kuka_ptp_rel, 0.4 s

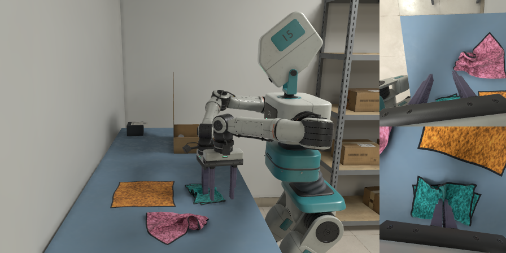R joints 100 -10 -110 71 -73 73 66, 431 110 14, 0 0 -100, 19 -98 0, 3. L joints 127 69 -124 117 -78 86 141, 388 334 98, 0 0 -100, 99 14 0, 60. Torso joints 303. Base. Camera 527 1413 611, -2 -97 -24, -100 2 0

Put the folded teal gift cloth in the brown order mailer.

R: PTP_REL {A1 0.61, A2 0.17, A3 0.44, A4 0.26, A5 0.34, A6 0.47, A7 0.05}
R: GRIP(0.4)
L: PTP_REL {A1 0.05, A2 0.04, A3 0.01, A4 0.11, A5 -0.01, A6 0.03, A7 0.08}
